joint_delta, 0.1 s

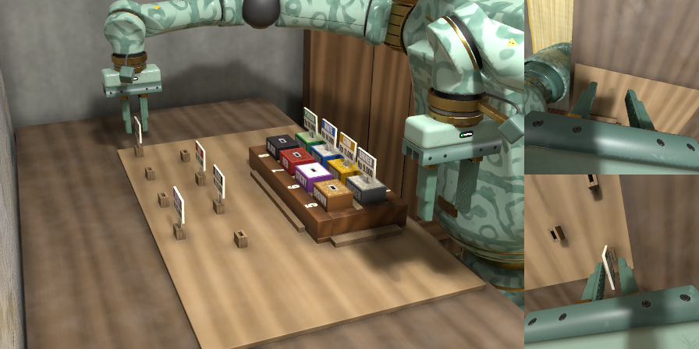R joints 113 38 -106 50 -112 105 -111, 665 -399 76, 0 0 -100, 100 -2 0, 22. L joints 122 69 -88 133 149 -122 16, 393 265 159, 0 1 -100, 100 -2 0, 45. Torso joints 210. Base. Camera 865 855 541, -32 -85 -42, -93 36 -1

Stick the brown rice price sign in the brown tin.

R500501500502500501500478 B500500500
